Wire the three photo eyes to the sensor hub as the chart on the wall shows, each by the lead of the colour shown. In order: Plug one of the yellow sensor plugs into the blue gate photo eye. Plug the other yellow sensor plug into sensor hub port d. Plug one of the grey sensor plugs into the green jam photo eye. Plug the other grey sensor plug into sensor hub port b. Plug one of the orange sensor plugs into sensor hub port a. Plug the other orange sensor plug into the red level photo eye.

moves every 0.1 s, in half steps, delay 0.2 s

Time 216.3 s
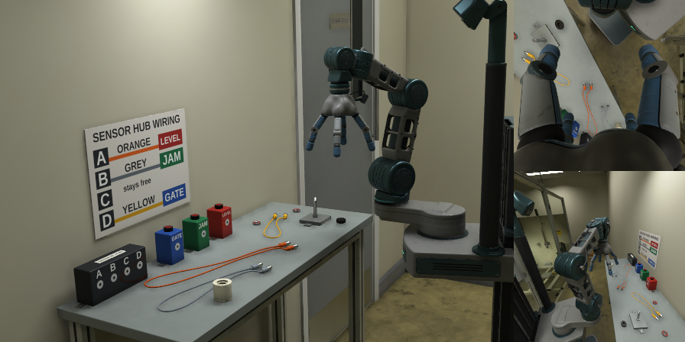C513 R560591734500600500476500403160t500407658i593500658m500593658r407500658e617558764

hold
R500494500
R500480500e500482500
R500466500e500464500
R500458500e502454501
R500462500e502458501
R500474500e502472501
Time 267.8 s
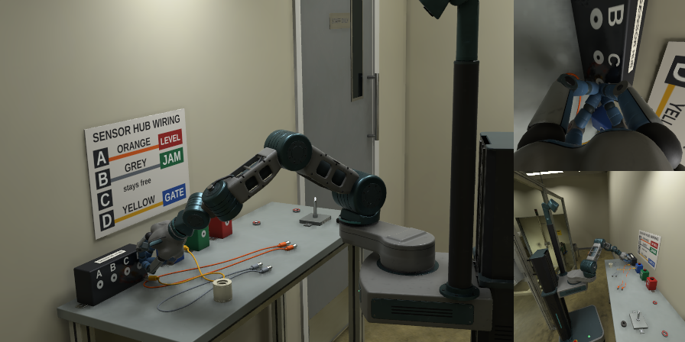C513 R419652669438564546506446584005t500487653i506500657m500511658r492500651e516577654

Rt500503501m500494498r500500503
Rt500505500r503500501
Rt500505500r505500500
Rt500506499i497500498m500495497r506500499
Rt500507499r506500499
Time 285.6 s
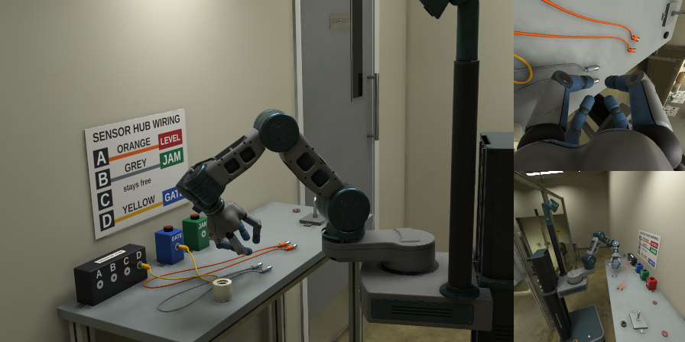C513 R488647677547577544588455486034t500474658i526500658m500526657r474500657e509562641

hold
hold
hold
R503508510502500497500
R506520519506502492500
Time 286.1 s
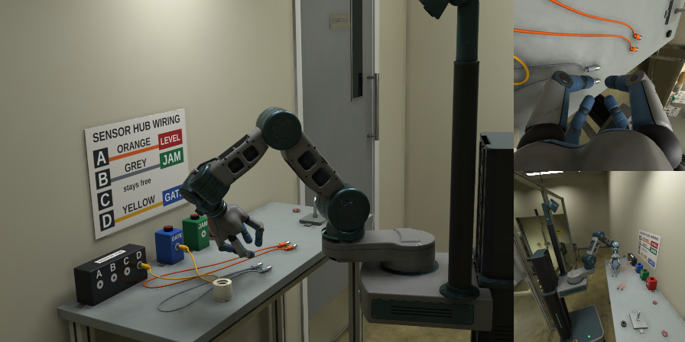C513 R488648677546577544588455486034t500474658i526500658m500526657r474500657e510561642

R506532529510502490500
R508540533511502488500
R510540530510502490500
R509538524506502492500
R508530516504500495500
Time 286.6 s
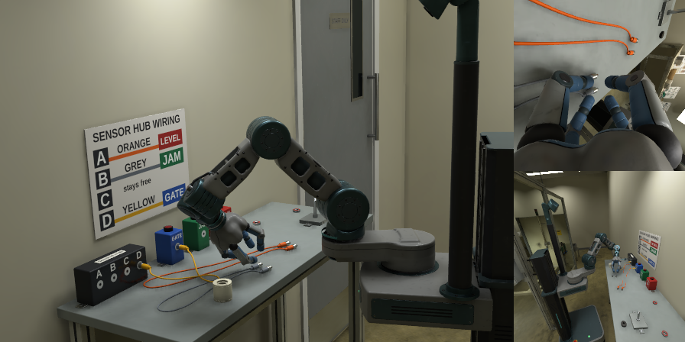C513 R490655683553570548584449481034t500474658i526500658m500526657r474500657e504567642

R508524509
R505518504
R502516501
hold
hold
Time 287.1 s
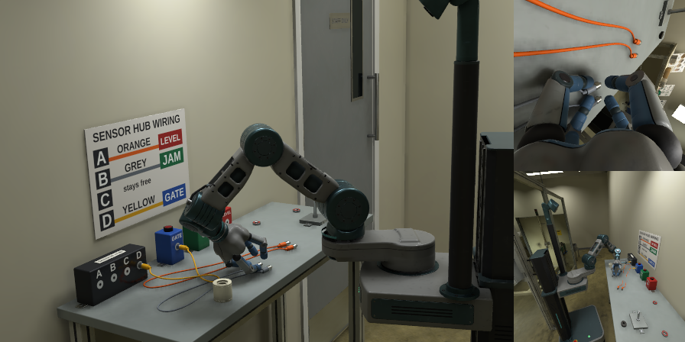C513 R492662686555567549582447479034t500474658i526500658m500526657r474500657e499571643

R500504500t500504501i495500500m500496500r503500501
hold
R500504500t500504500i495500500m500496500r503500501
Rt500499500i495500500m500496500r499500500
Rt500499500i495500500m500496500
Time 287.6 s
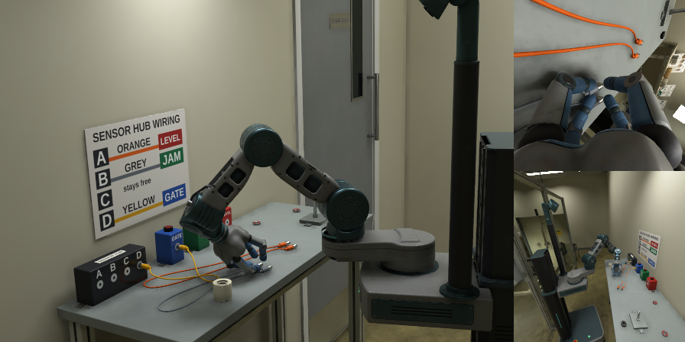C513 R492662686555567549583447480025t500480658i523500658m500523657r479500657e499572643

Ri495500500m500496500
Ri495500500m500496500r498500501
Ri495500500m500496500
Ri495500500m500496500
Ri495500500m500495500
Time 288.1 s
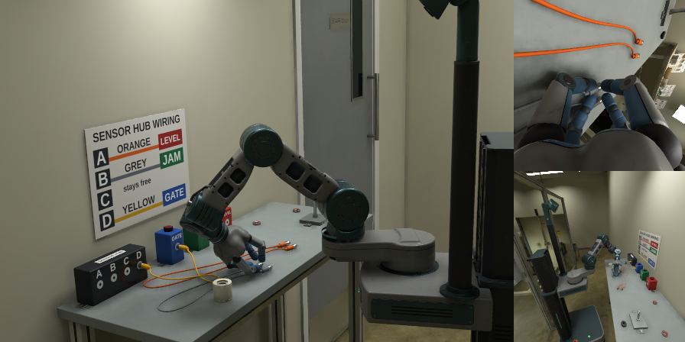C513 R492663686555567549583447480020t500480657i516500658m500518657r479500657e499572643

Ri495500500m500495500
Ri495500500m500495500
Ri494500500m500495500
Ri494500500m500494500
Ri493500499m500493499
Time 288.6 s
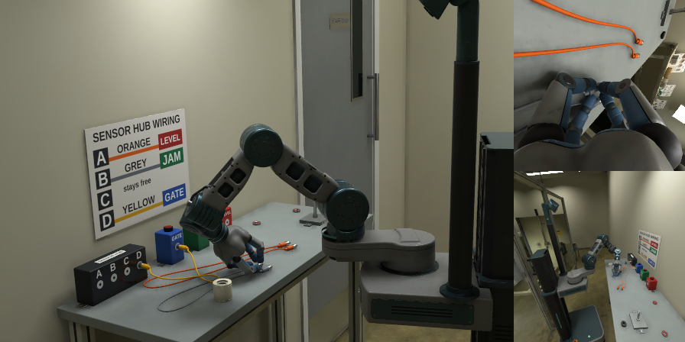C513 R492662686555567549583447480014t500480657i510500658m500513658r479500657e499572643

Ri492500498m500492499
Rm500491498
Rm500490497
Rt500504499i486500493m500487493r506500498
Rt500510496i478500487m500479487r514500494
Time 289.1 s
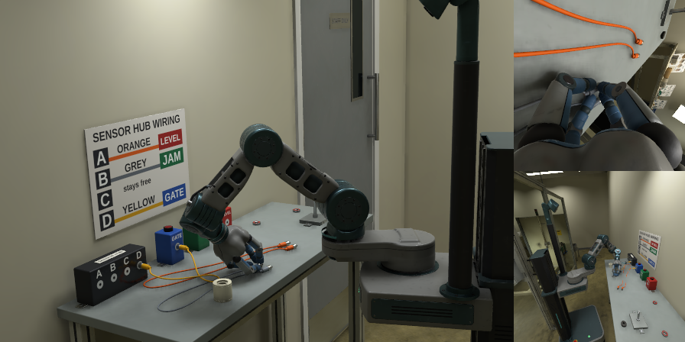C513 R492662686555567549583447480013t500480657i509500661m500511661r479500657e499572643

Rt500514493i471500481m500472482r520500490
Rt500511494i475500484m500476485r516500492
Rt500506497i482500490m500482490r509500496
Rt500505498i483500491m500483491r508500497
Rt500504498i484500491m500484491r507500497
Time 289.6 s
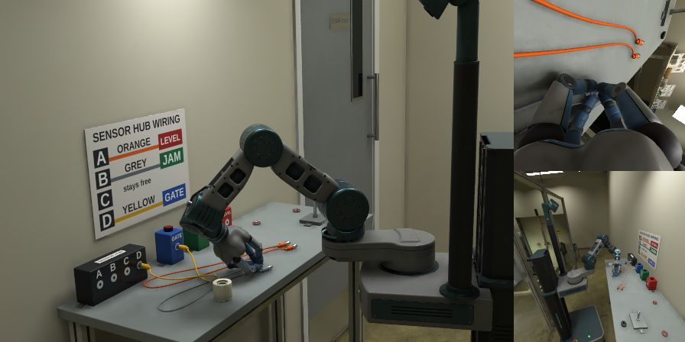C513 R492663686555567549583447480009t500483656i507500660m500510660r481500656e499572643

R500502500
hold
hold
R499498502t500506498i481500490m500482490r510500496
R499490502t500508497i479500488m500480488r512500494
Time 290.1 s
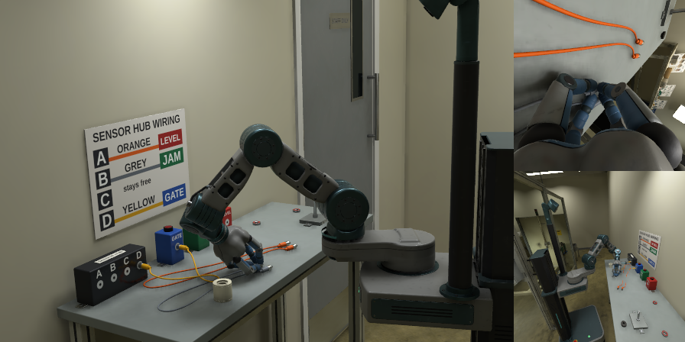C513 R492663686555567549583447480010t500482656i507500660m500511660r481500656e499572643

R500478500t500508496i478500487m500479487r513500493
R501470498t500505498i484500491m500484492r508500497
R500462500
R499452502
R502458501i483500490m500483490r509500495
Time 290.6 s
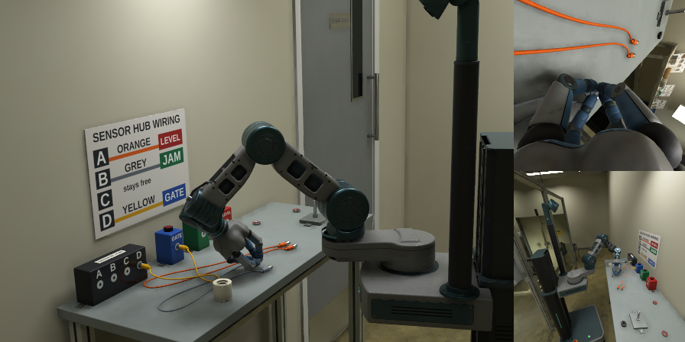C513 R492658686555568549583448480010t500482657i507500660m500511660r481500657e500570643

R503478500t500507497i480500489m500480489r511500495
R500494500t500508496i478500487m500478487r513500493
Rt500505498i484500491m500484492r508500497
hold
R502498501
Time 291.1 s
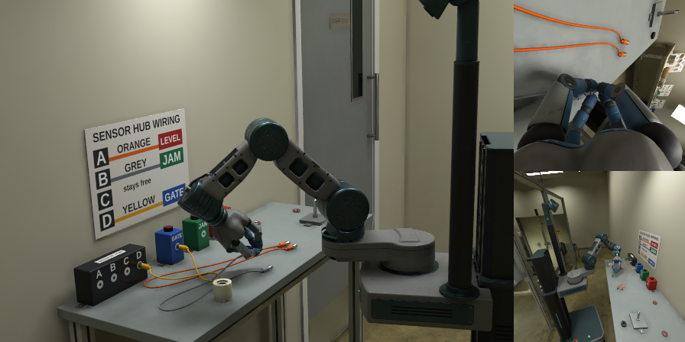C513 R492651686555568549583448480010t500482657i507500660m500511660r481500656e503568643

R499488504r508500496
R497478508
R496474509499498502500
R496476509
R496476509499496502500
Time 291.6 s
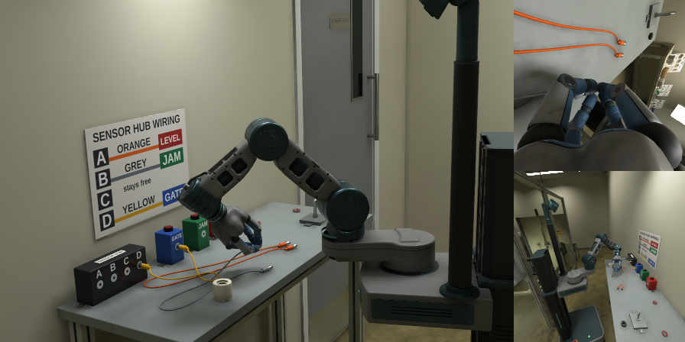C513 R491648687555568549583448480010t500482657i507500660m500511660r481500657e502568644

R496476509
R491476508499496502500e501496488
R493478510499496502500e501496468
R494472518492482507500m500483491e535470473
R492466531482462514500t500507497i481500489m500481489r510500495e584438495
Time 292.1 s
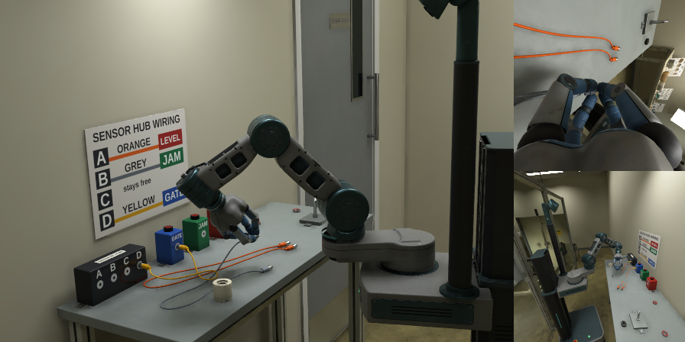C513 R489642690552570550584449484010t500482657i507500660m500511660r481500657e504566644

R491472543473450520500t500508496i479500488m500479488r513500494e611426515
R487484540469444522500t500509495i477500486m500477486r515500493
R484494535466442519500t500511495i475500484m500475485r517500492
R484496535464442515500t500512494i473500482m500473483r518500490
R483496537463442510500r519500490
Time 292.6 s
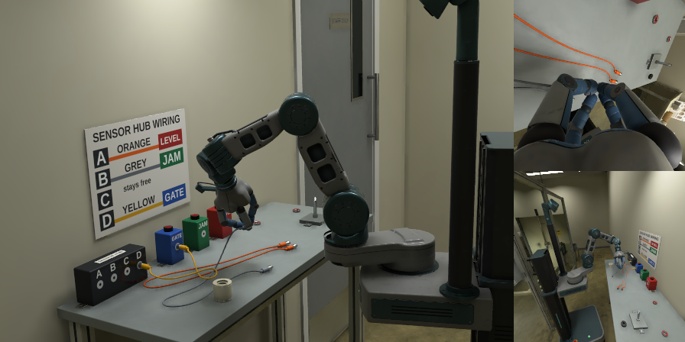C513 R486636698523585548589461526009t500483656i507500660m500511660r481500656e523553644

R480496537465440507500
R480498537478438503500
R481500536496436502500
R481502528514436505500
R484502525527440510500
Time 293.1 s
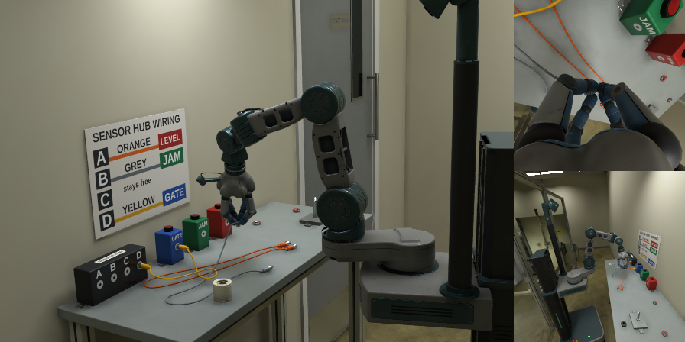C513 R480636708495595531557477579009t500483656i506500660m500511660r482500656e540548655

R489502524532442517500
R491502523533444519500
R491504526532444524500
R490510527528442526500
R483528532524448525500e508500533
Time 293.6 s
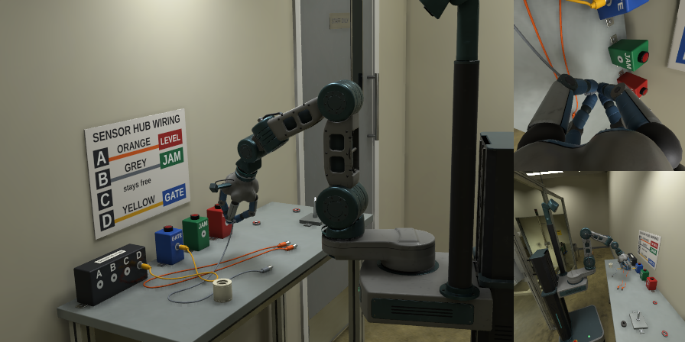C513 R475636714467584544520461590009t500483656i506500660m500511660r482500656e550547654

R472550541516458522500e451500556
R466562542510474517500e425506574
R470560537e430512578
R478546526502496504500e449514559
R485530514e468510536
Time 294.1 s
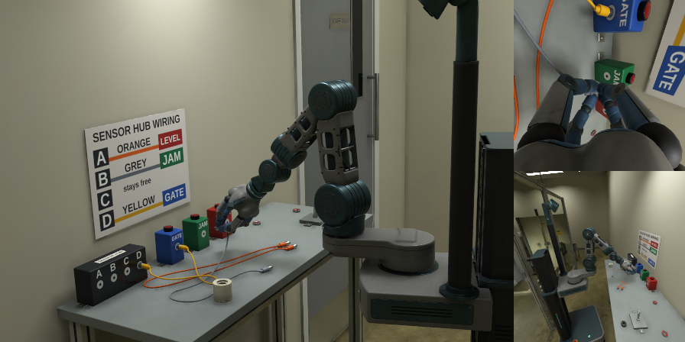C513 R467648724437568539496448585009t500483656i506500660m500511660r482500656e543549668

R492516507
Rt500507497i479500488m500479488r512500494
hold
Rt500505498i482500490m500482490r509500496
Rt500504498i484500491m500484492r507500497
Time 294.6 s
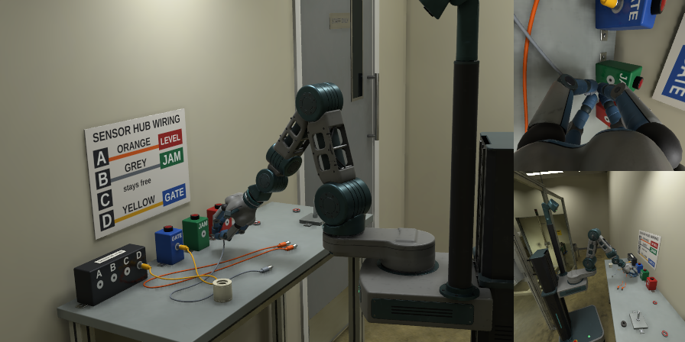C513 R465652726437567539496447585009t500483657i507500660m500511660r481500656e538550673

R497500500t500506497i481500489m500481489r510500495
R489500504499500502500t500511494i474500483m500474484r518500491
R481500508t500513493i472500481m500471482r520500489
R482500511r520500489
R483500510m500471482
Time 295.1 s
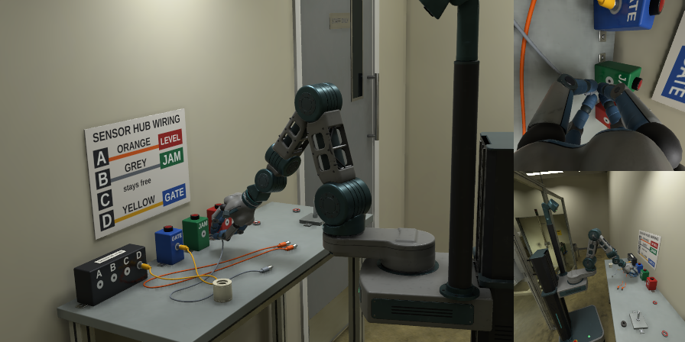C513 R464652727436567538496448585009t500483656i506500660m500511660r481500657e538550674

R486500509t500515492i468500477m500467477r524500486
R490500507t500518490i464500472m500462473r528500482
R491500506t500519489i462500470m500461470r530500480
R491498506
R490500507i463500471m500462471r529500481
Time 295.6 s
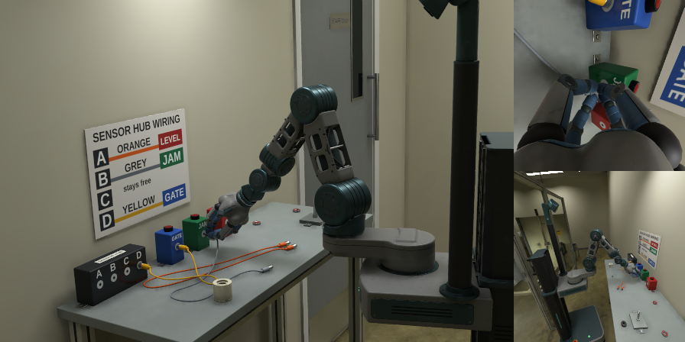C513 R460652729436567538496448585008t500484656i506500659m500510660r482500656e535551676

R488500509t500514492i469500477m500467477r523500486
R490500507t500511494i474500482m500472482r518500490
Rt500507497i480500487m500478487r512500494
Rt500504499i484500491m500482491r508500497
Rt500505498i483500490m500481490r510500496
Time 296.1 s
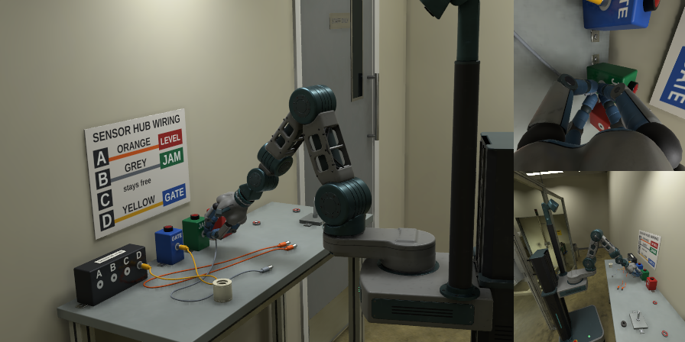C513 R459652730437567538496448585008t500484656i506500659m500511660r482500656e534552676

Rt500506497i481500489m500479489r511500495
Rt500506497i480500488m500478487r510500495
Rt500507497i478500487m500476487
Ri477500486m500475486r512500494
R501502498t500508496i476500485m500474485r513500493
